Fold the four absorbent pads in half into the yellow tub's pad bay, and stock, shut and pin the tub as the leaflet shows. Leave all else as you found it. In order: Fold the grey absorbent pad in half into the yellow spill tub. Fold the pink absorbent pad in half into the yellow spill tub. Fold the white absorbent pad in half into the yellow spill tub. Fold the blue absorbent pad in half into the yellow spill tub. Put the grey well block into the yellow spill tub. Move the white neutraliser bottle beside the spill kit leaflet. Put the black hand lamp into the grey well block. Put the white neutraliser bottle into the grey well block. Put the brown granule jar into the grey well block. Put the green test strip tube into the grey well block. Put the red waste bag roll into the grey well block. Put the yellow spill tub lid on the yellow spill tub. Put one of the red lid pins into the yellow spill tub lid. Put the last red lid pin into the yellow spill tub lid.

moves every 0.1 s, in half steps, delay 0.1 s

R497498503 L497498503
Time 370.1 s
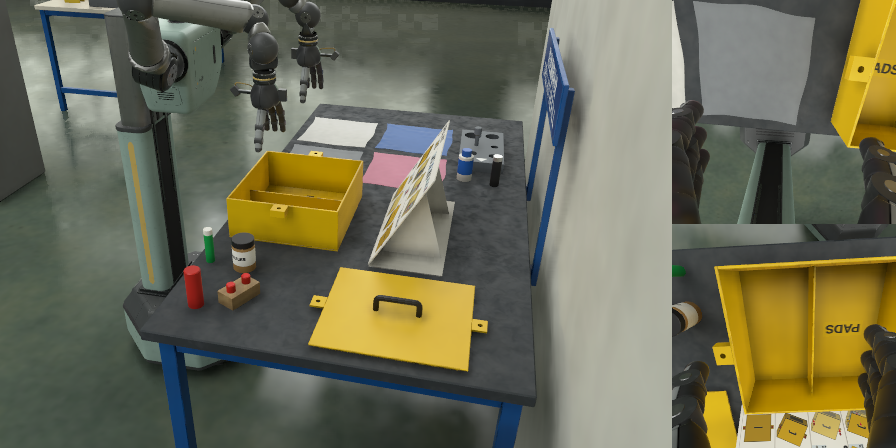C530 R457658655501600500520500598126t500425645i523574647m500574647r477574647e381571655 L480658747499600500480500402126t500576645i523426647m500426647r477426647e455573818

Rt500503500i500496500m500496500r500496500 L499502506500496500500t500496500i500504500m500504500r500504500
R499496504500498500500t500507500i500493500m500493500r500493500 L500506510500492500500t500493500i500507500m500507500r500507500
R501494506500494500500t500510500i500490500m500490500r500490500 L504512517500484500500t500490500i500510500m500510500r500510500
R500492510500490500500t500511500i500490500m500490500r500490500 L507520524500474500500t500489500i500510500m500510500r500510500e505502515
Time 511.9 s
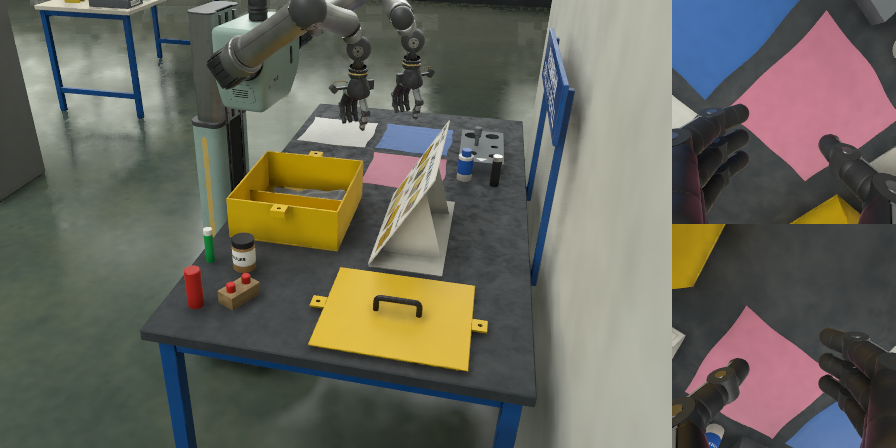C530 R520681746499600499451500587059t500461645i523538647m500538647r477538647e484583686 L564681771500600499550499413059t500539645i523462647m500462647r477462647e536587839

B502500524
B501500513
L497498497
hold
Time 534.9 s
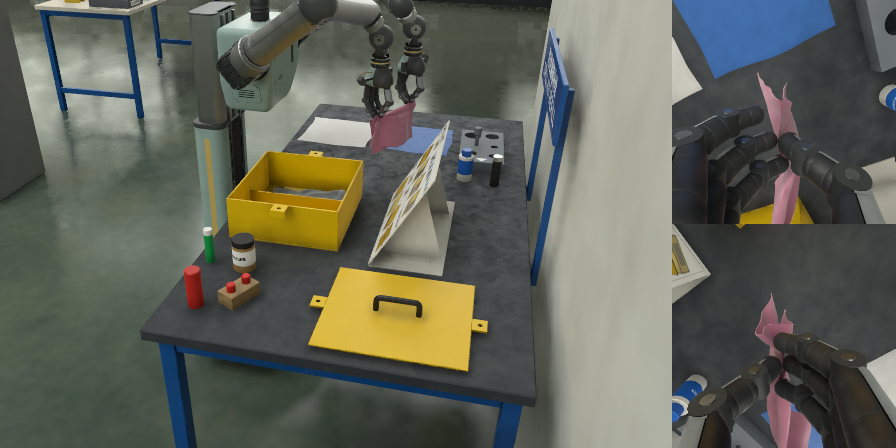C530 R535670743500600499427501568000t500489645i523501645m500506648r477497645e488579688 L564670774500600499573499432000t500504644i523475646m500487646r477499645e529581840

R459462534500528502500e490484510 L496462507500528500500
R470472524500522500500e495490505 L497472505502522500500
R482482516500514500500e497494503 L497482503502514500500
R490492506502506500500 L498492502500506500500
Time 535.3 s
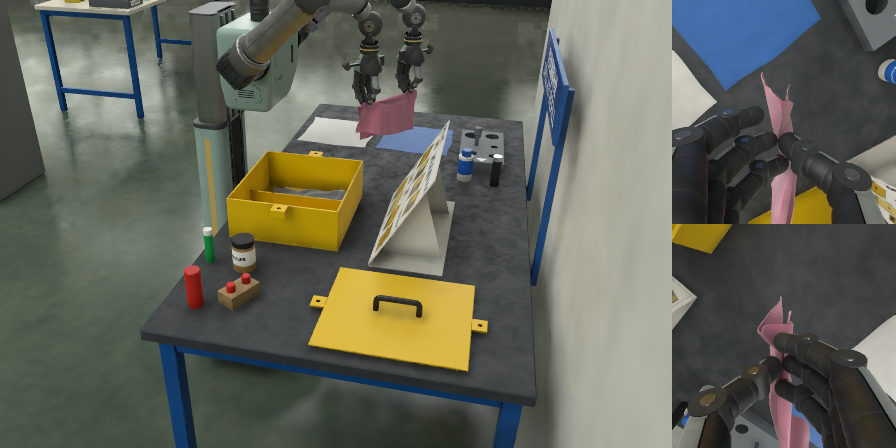C530 R527663750500600499443501582000t500489645i523501645m500506648r477497645e485574690 L564663775500600499558499418000t500504644i523475646m500487646r477499645e526576840

hold
hold
hold
hold
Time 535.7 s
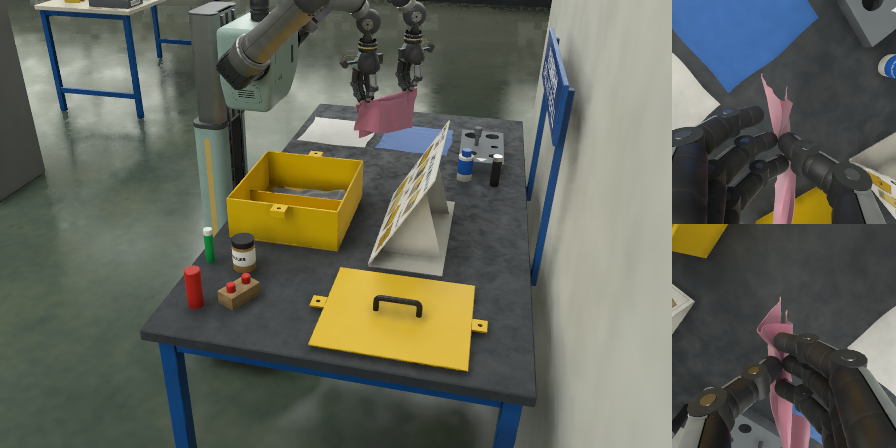C530 R526662750500600500445500583000t500489645i523501645m500506648r477497645e484574690 L564662775500600499555500417000t500504644i523475646m500487646r477499645e525576841

hold
B500500497
B499500488
B498499476
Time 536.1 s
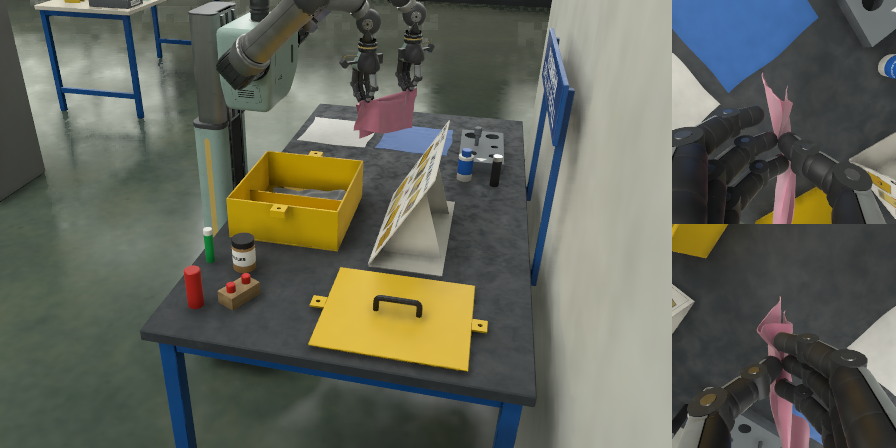C530 R526662750500600500445500583000t500489645i523501645m500506648r477497645e484574690 L564662775500600499555499417000t500504644i523475646m500487646r477499645e525576840

B496499466
B495499456
B495499446
B494499438
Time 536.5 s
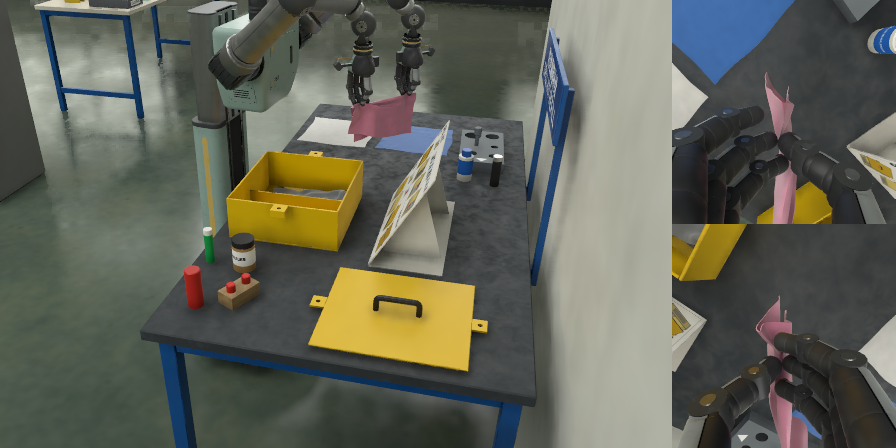C530 R521662741500600500453500588000t500489645i523501645m500506648r477497645e473574685 L561662762500600499547499412000t500504644i523475646m500487646r477499645e529576831

L498498500 B493499431
B493499427
B493499424
B492499422
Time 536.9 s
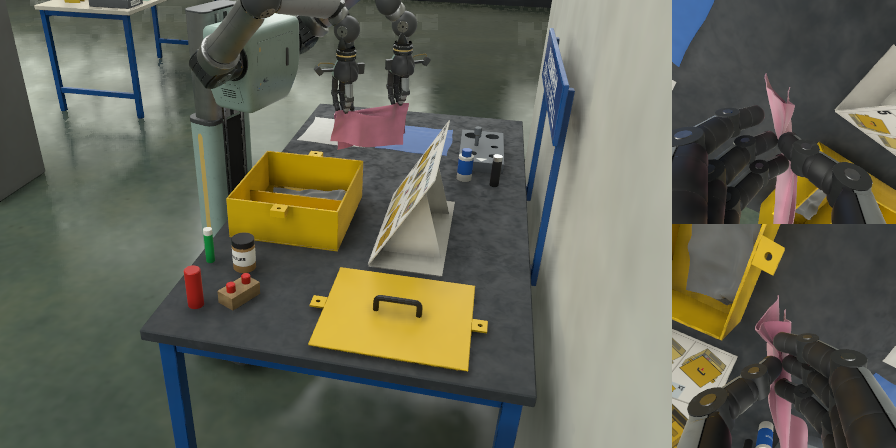C530 R507662723500600500472500596000t500489645i523501645m500506648r477497645e449574678 L550662736500600499528500404000t500504644i523475646m500487646r477499645e533576810

B492498420
B493498422
B493499428
B493499432
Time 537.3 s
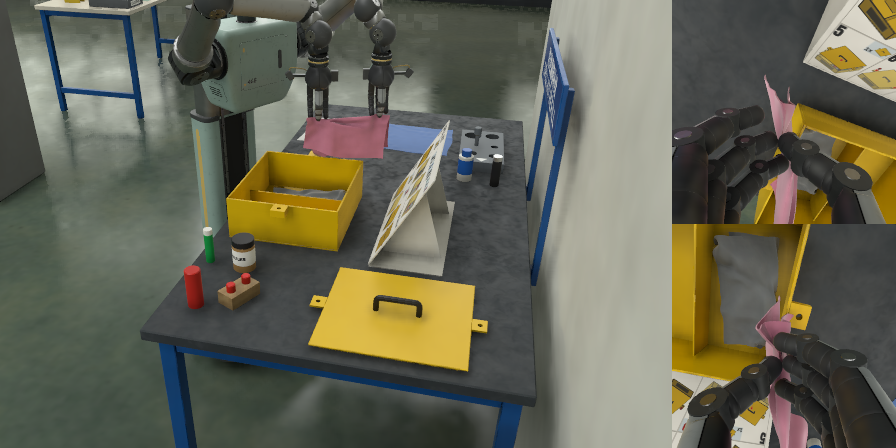C530 R487662706500600500496500600000t500489645i523501645m500506648r477497645e420574676 L532662708500600500504500400000t500504644i523475646m500487647r477499645e532576784

B494499437
B495499445
B496499455
B496499463
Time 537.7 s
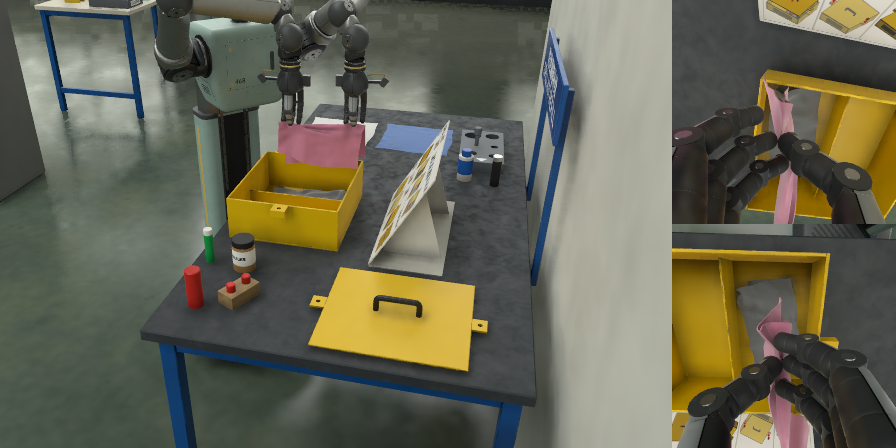C530 R468662697500600500514500599000t500489645i523501645m500506648r477497645e396574680 L513662690500600500486500401000t500504644i523475646m500487647r477499645e528576765

B497500475
B499500486
hold
hold
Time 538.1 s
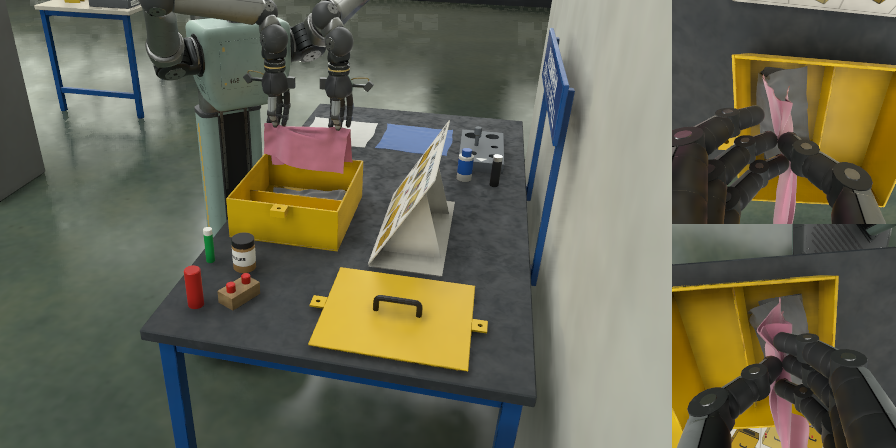C530 R459662694500600500523500597000t500489645i523501645m500506648r477497645e387574683 L503662684500600500477500403000t500504644i523475646m500487647r477499645e524576756

hold
hold
hold
hold
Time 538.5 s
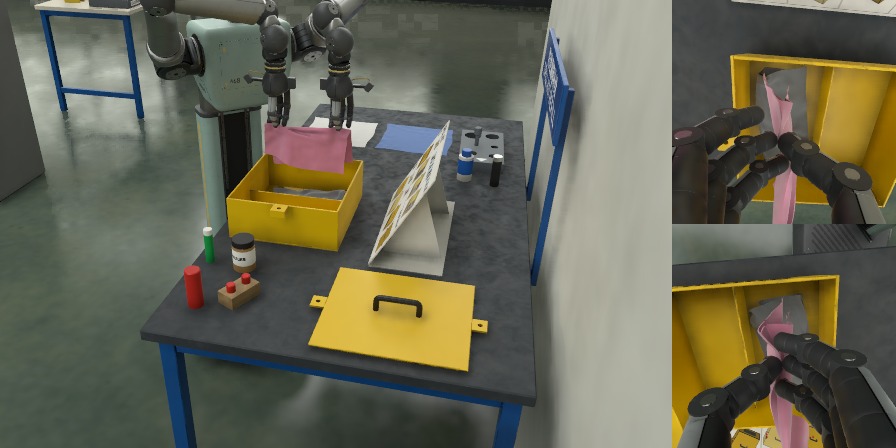C530 R460662694500600500523500597000t500489645i523501645m500506648r477497645e387574683 L504662684500600500477500403000t500504644i523475646m500487647r477499645e524576756

hold
hold
hold
hold
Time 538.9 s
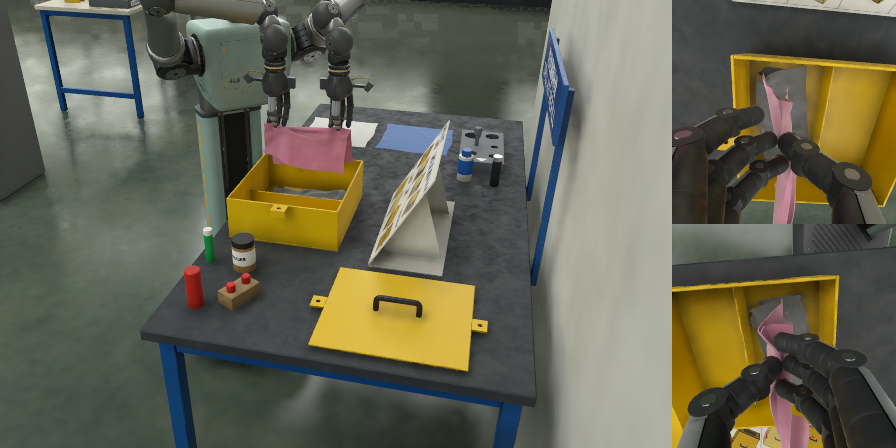C530 R460662694500600500523500597000t500489645i523501645m500506648r477497645e387574683 L504662684500600500477499403000t500504644i523475646m500487647r477499645e524576756

hold
hold
hold
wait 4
R497508495 L497508495
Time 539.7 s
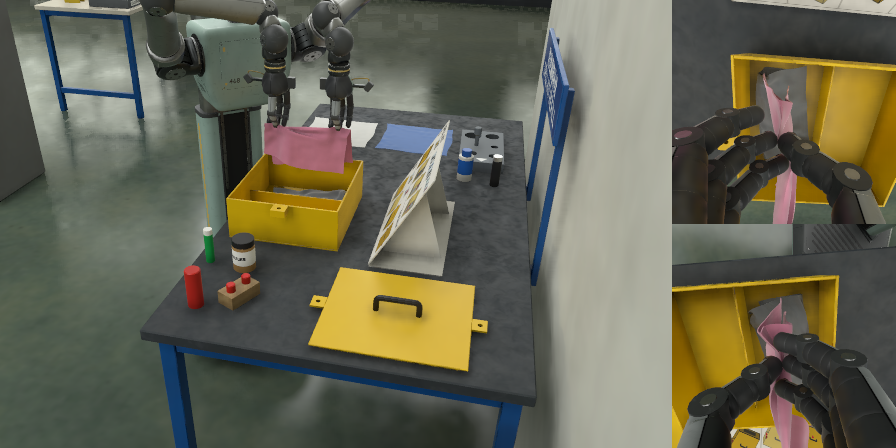C530 R460662694500600500523500597000t500489645i523501645m500506648r477497645e387574683 L503662684500600500477499403000t500504644i523475646m500487647r477499645e524576756

R494520488 L494520488
R491536477 L493538476
R489550467 L491554467
R488560462 L488562460
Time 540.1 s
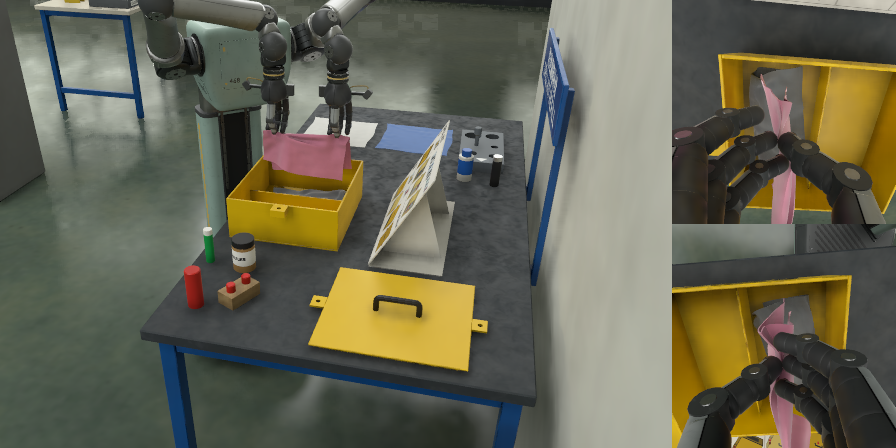C530 R459668690500600500523500597000t500489645i523501645m500506648r477497645e386577680 L502668680500600500477500403000t500504644i523475646m500487647r477499645e524578753

R488560462 L488560460
R488556464 L490558463
R489552467e500528482 L489554467
R491554469e502526484 L491554469
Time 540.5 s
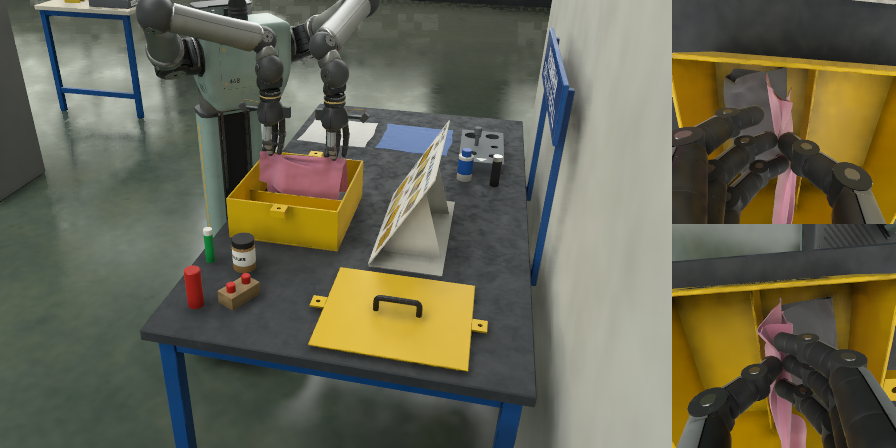C530 R456681681500600500523500597000t500489645i523501645m500506648r477497645e386584675 L500681671500600500477500403000t500504644i523475646m500487647r477499645e521586743

R492552473 L494552474
R495550485 L496550483
R497546495 L499544494
R501534513 L502534511
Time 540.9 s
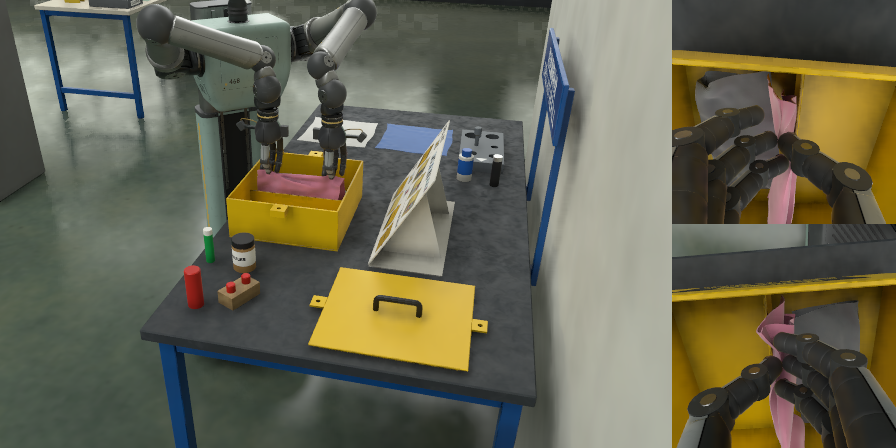C530 R455692676500600500523500597000t500489645i523501645m500506648r477497645e387590671 L499693665500600500477500403000t500504644i523475646m500487647r477499645e518594736

R504524526 L504526526
R505518532 L505518534
R507516534 L507514534
R507514532 L507514532
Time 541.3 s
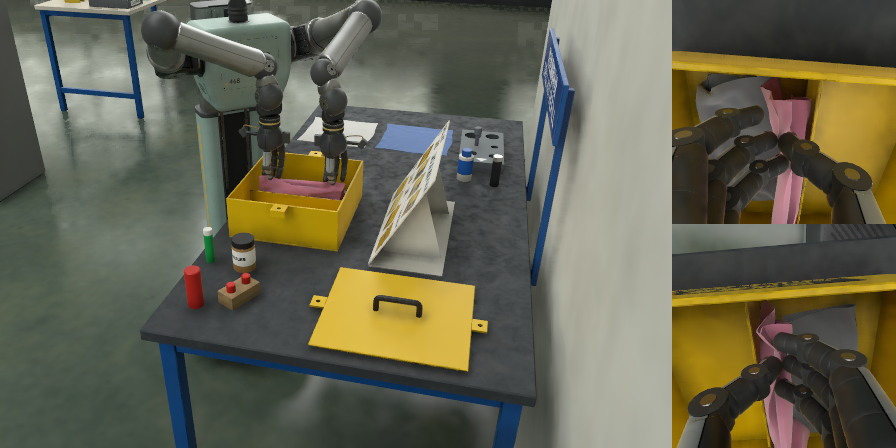C530 R456698681500600500523500597000t500489645i523501645m500506648r477497645e389594670 L500699670500600499477499403000t500504644i523475646m500487647r477499645e522597737

R505516532 L507516532
R505518532 L507518532
R505516530 L505518530
R505516530 L506518528
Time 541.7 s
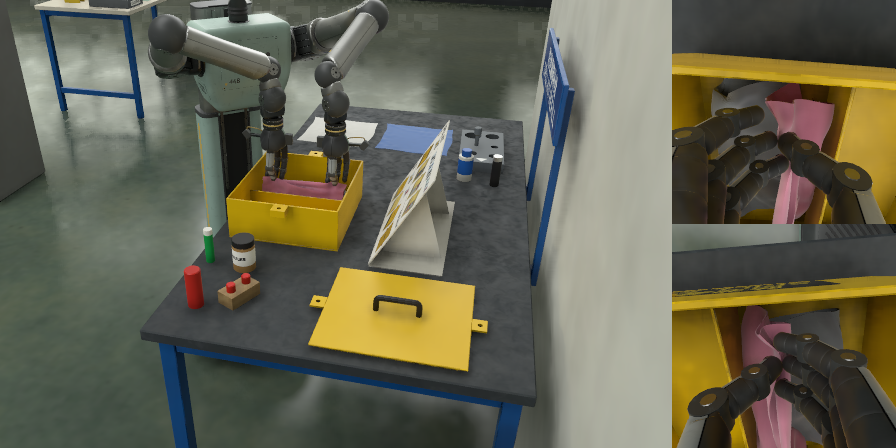C530 R458702687500600500523500597000t500489645i523501645m500506648r477497645e393596670 L502702677500600499477499403000t500504644i523475646m500487647r477499645e527598741

R504518530 L504518528e511504507
R504520528 L504518526
R503518523 L505518524
R503520523e520510502 L505520524
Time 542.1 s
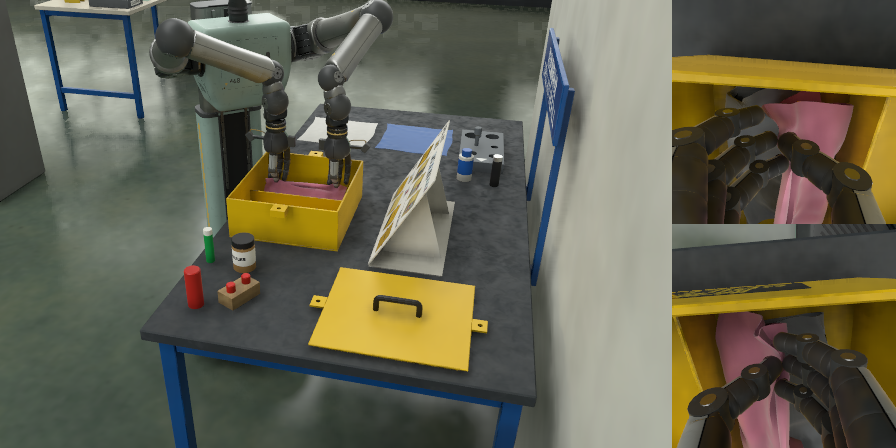C530 R459706693500600500523500597000t500489645i523501645m500506648r477497645e398598670 L503707682500600499477499403000t500504644i523475646m500487647r477499645e531598743

R503520521e520510502 L505520522
R502520519e516514500 L503520521
R502520519e516514500 L502520519
R502518519 L502518517
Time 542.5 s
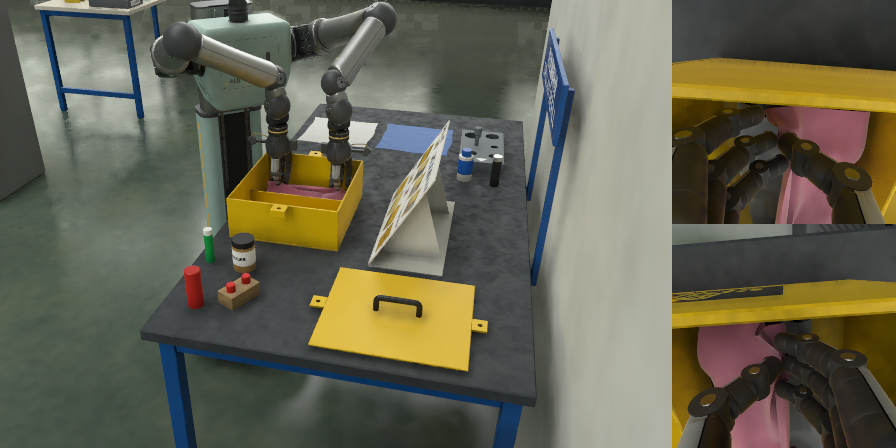C530 R460711697500600500523500597000t500489645i523501645m500506648r477497645e402601670 L504712687500600499477499403000t500504644i523475646m500487647r477499645e534600745

R502516517 L502516517
R502512511 L501512513
R498508508 L500508510
L500506508i500499500
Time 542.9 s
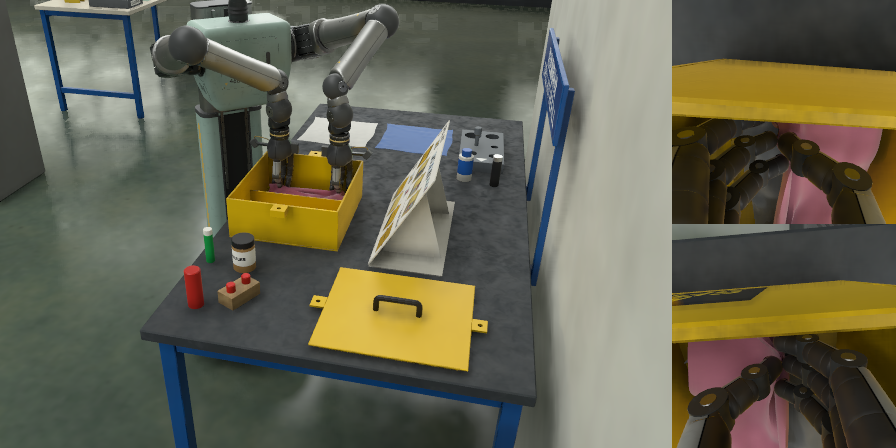C530 R461714700500600500523500597000t500489645i523501645m500506648r477497645e405603670 L504715689500600500477499403000t500504644i523477646m500487647r477499645e536602745

hold
R500498502 Lr500501500
L501500506
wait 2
R497498497 L500500500
R495498493t500505498i500502501m500494497r500503501 L499500496t500497498i500499500m500504499r500499500
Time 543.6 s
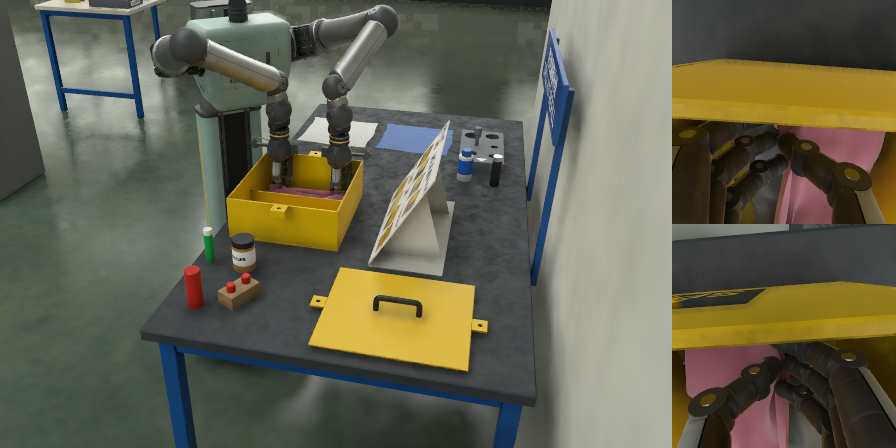C530 R461714700500600500523500597000t500489645i523501645m500506648r477497645e405603670 L504715689500600500477500403000t500504644i523478646m500487647r477499645e535603745

R497500493t500498499i500509501m500502498r500511501 Lt500506500i500502501m500500499r500491501
R498500498t500492500i500515502m500510498r500519502 L498498498t500514501i500505501m500496500r500485501
Rt500490500i500515501m500511498r500516501 L498498500t500515501m500495500r500485501
Rm500510500r500513501
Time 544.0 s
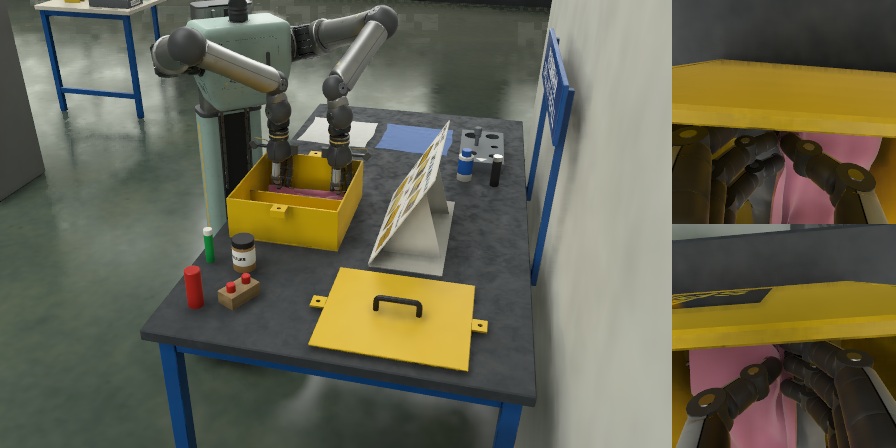C530 R460715698500600500523500597002t500488644i523508646m500508647r477505646e404604670 L504715688500600500477500403004t500508644i523479646m500487646r477492646e535603745

hold
Rt500498500
R500494502r500501500 L498494502
R500488500 L498488502
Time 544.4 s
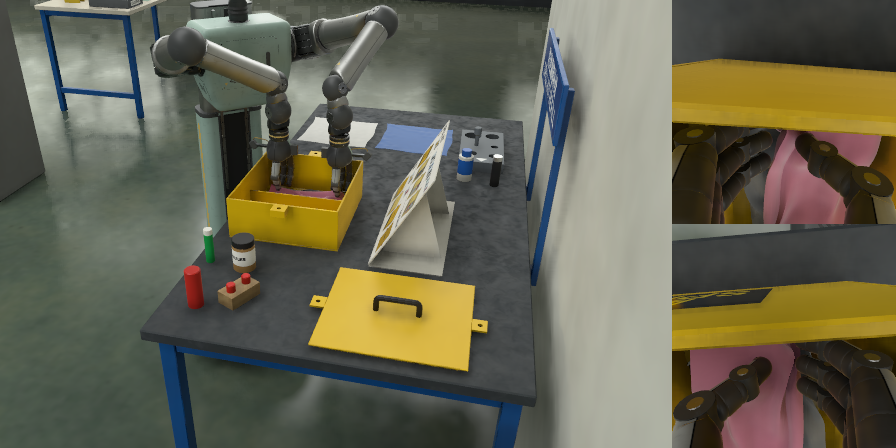C530 R460715698500600500523500597019t500480645i523518647m500518647r477518647e404603670 L504715688500600499477499403019t500519645i523482647m500482646r477482647e535603745

R498478500 L500478500
R498470502 L500470502
R500466502 L498464502
R500464502 L498462502
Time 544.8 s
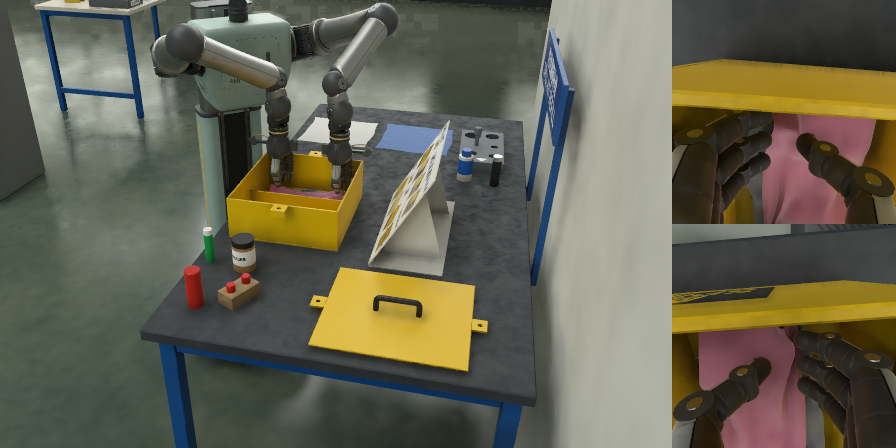C530 R460710698500600500523500597020t500480645i523518647m500518647r477518647e403601670 L504711688500600499477499403020t500520645i523482647m500482646r477482647e535601746

R498460500 L498460502
R496452499 L498452500
R496436499e475460511 L500436498
R494422499e472452516 L500422498
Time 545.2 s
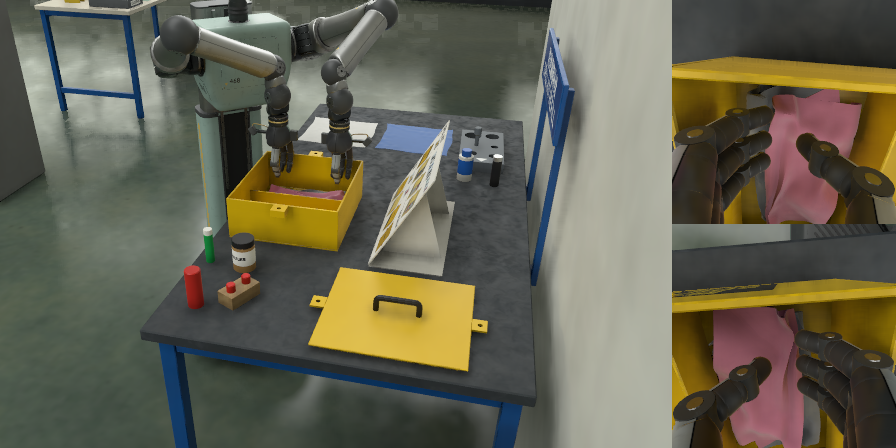C530 R460702698500600500523500597020t500480645i523518647m500518647r477518647e400596671 L504703688500600499477499403020t500520645i523482647m500482646r477482647e535596748

R493416496e469452518 L501416496
R493420496e470458516 L501420494
R495438495e478470514 L501436494
R497462497 L501460496
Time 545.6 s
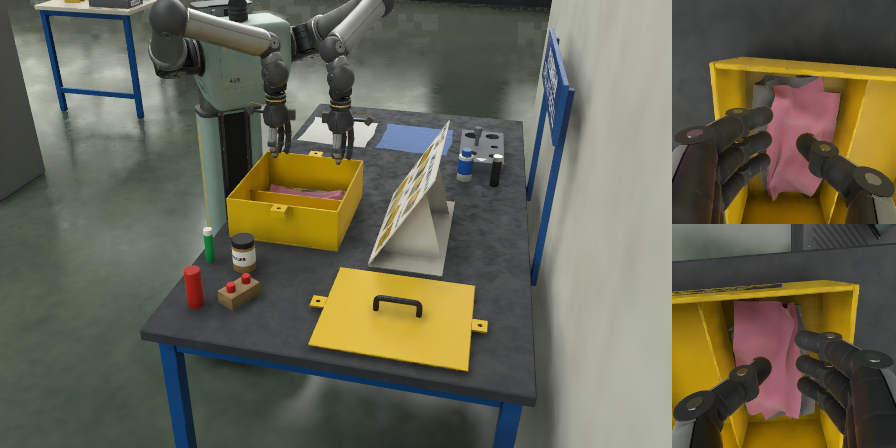C530 R459685697500600500523500597020t500480645i523518647m500518647r477518647e393585675 L505686687500600499477499403020t500520645i523482647m500482646r477482647e533587753

R498484500 L500484500
R500494500
hold
R500498502
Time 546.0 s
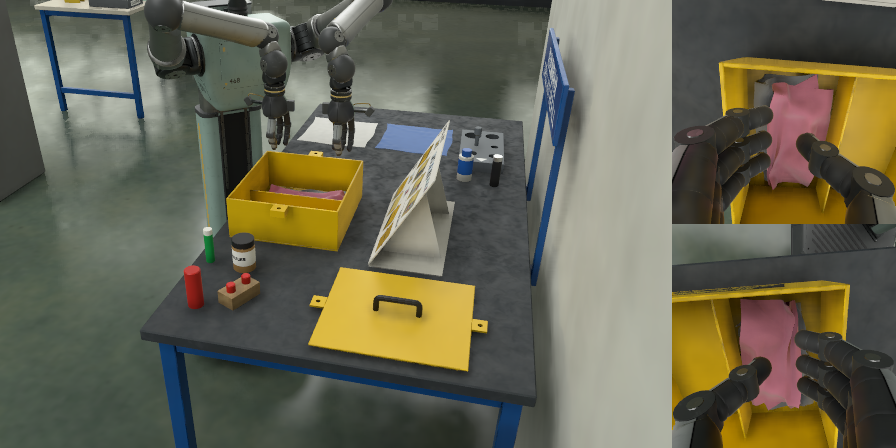C530 R459680697500600500523500597020t500480645i523518647m500518647r477518647e391583676 L505680686500600500477499403020t500520645i523482647m500482646r477482647e531585754

hold
hold
L498496502
hold
hold
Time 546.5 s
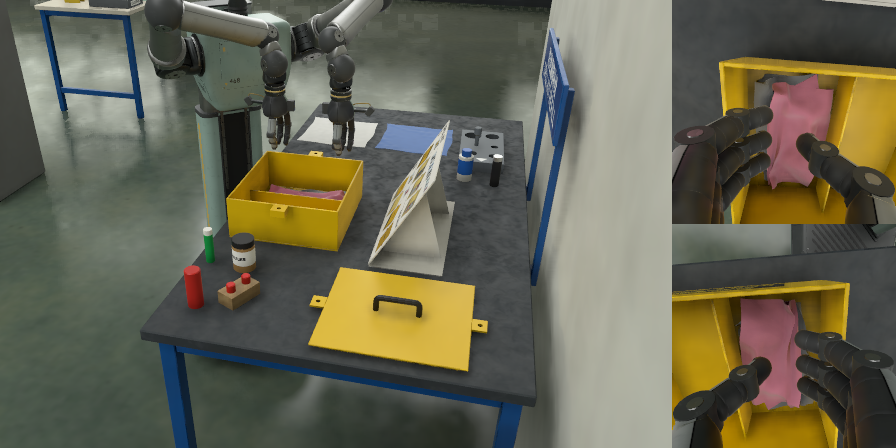C530 R459679697500600500523500597020t500480645i523518647m500518647r477518647e391583676 L505680686500600499477499403020t500520645i523482647m500482646r477482647e531585754

hold
B500500502
B499501507
B497501515
B496501523
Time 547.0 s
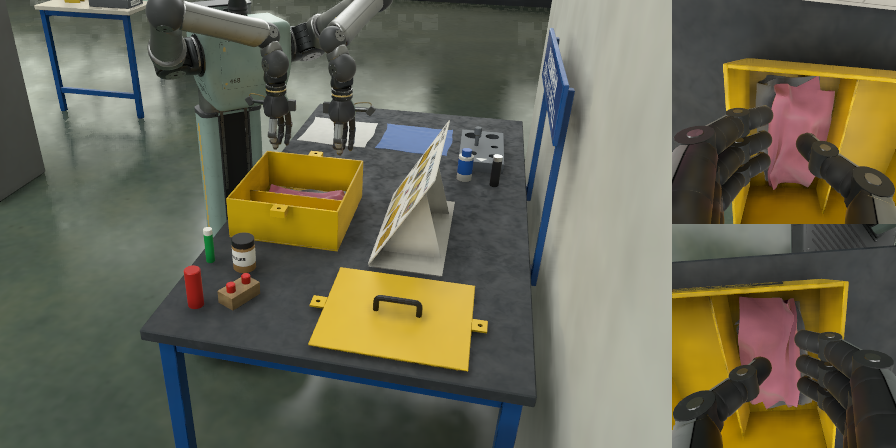C530 R460680697500600500521500598020t500480645i523518647m500518647r477518647e392583676 L506680687500600500479500402020t500520645i523482647m500482646r477482647e532585755

L499498504 B495502531
B493503539
B492503547
B491503553
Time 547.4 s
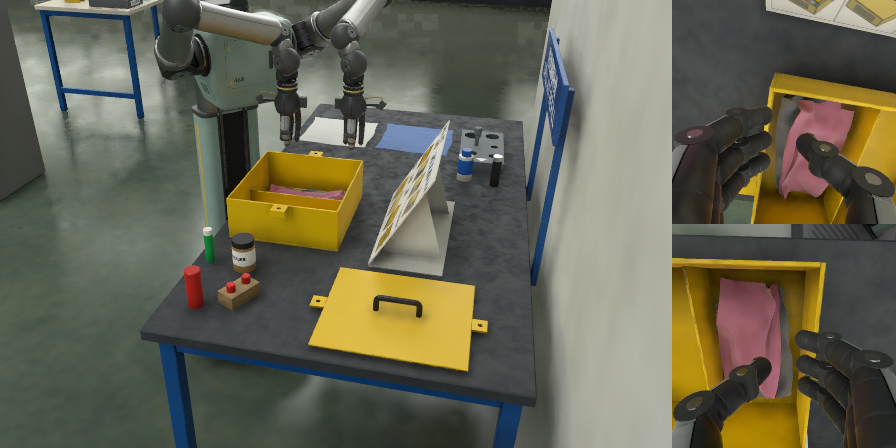C530 R469680705500600500511500599020t500480645i523518647m500518647r477518647e402583677 L516680700500600500489500401020t500520645i523482647m500482646r477482647e534585768

B490503557
B489504565
B488504570
B488504572
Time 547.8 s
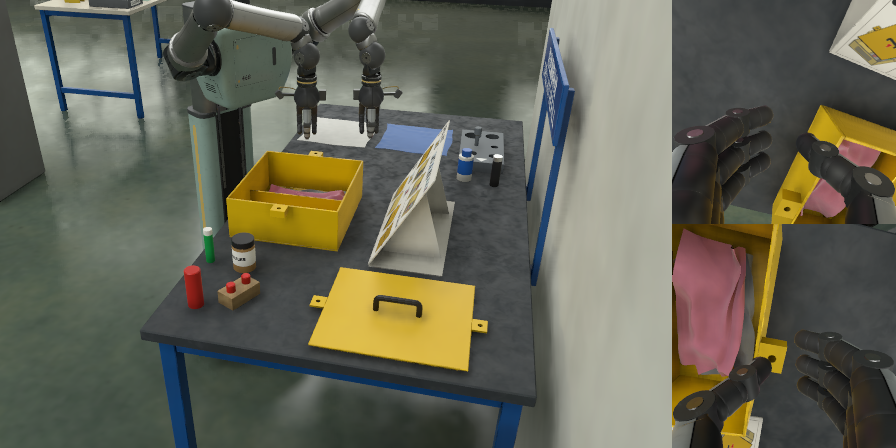C530 R482679721500600500493500600020t500480645i523518647m500518647r477518647e421583681 L530680724500600500507500400020t500520645i523482647m500482646r477482647e535585793

B487504575
B486505580
B486505582
B486504582
